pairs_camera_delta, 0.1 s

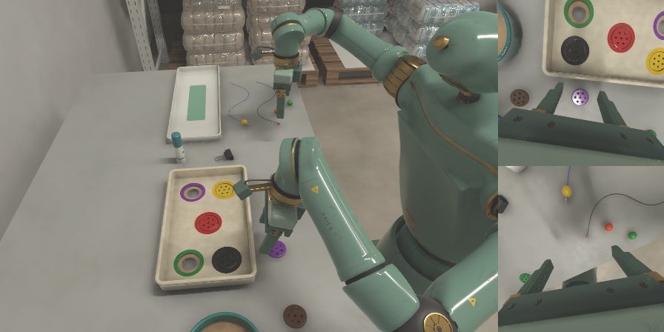R 101 -186 1001, 2 72 69, 20 -68 71, 110. L 33 138 701, -26 70 66, 3 -68 73, 64. Camera 656, -2 -72 -69

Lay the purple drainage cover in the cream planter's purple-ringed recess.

R: position x=-1 y=+0 z=+0 rotation rx=+0.1 ry=+0.0 rz=+0.0 | L: position x=+16 y=+13 z=+18 rotation rx=+0.6 ry=-2.7 rz=+0.0
